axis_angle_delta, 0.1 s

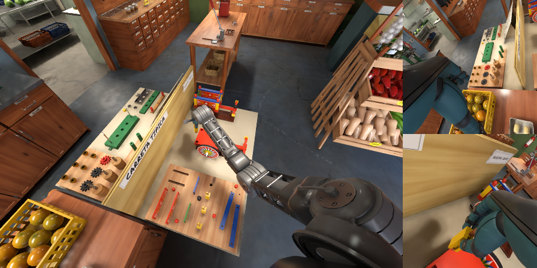R 625 -458 1090, 0 1 -100, 81 -58 0, 15, tips 15 30 124, 23 60 125, 6 60 125, -10 42 56. L 420 401 1541, 0 0 -100, -88 47 0, 96, tips 15 12 123, 21 -106 124, 4 -106 125, -13 -107 122. Base. Head -48 55. Camera 209 -54 1804, 39 -43 -81, -74 -67 0

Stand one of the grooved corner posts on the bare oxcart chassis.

right position: 1.3 -3.3 -0.8; rotation: 0.01 0.00 -1.00 14.5; gripper: 0.0; thumb: 0.3 2.9 -1.2; index: -0.2 -1.5 -0.6; middle: -0.1 -1.4 -0.7; ring: 0.0 0.0 0.0
left position: 0.0 0.0 0.0
base: 0.0 0.0 0.0
